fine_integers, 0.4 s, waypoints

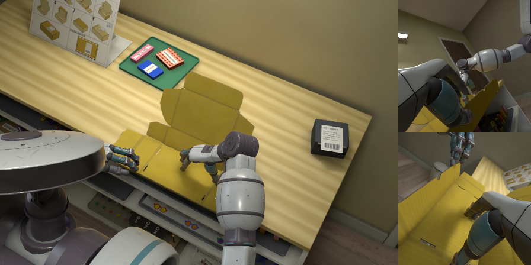R 631 -19 840, 1 3 -100, -1 100 3, 116, tips 22 -12 152, 30 123 156, 5 126 154. L 490 175 900, 34 -71 -61, -26 55 -79, 37, tips 19 -28 153, 30 -86 154, 6 -86 154. Base. Camera -182 -436 2206, 55 29 -78, 50 -87 3
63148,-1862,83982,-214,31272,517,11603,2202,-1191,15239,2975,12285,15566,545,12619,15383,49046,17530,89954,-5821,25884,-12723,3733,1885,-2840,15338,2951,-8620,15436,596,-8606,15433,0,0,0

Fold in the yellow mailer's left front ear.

63107,-1997,82490,-269,31383,713,10095,2180,-773,15342,2973,12477,15470,545,12519,15483,47564,21393,88848,-5667,26004,-12765,3636,2156,-2984,15322,2949,-8638,15439,595,-8601,15436,-12,-2,1
